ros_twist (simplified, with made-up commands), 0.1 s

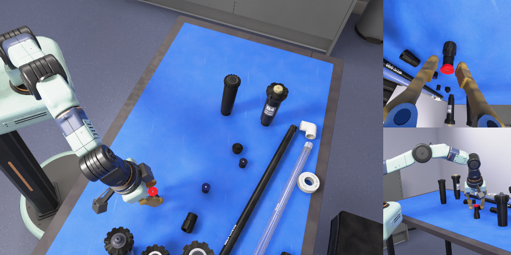R 237 -397 62, 41 -2 -91, 5 100 0, 34. Camera 149 -726 828, 27 50 -82, 91 -42 5

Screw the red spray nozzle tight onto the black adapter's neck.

twist: {linear: {x: 0.004, y: 0.001, z: 0.001}, angular: {x: 0.01, y: -0.01, z: 0.04}}
gripper: {position: 0.000}
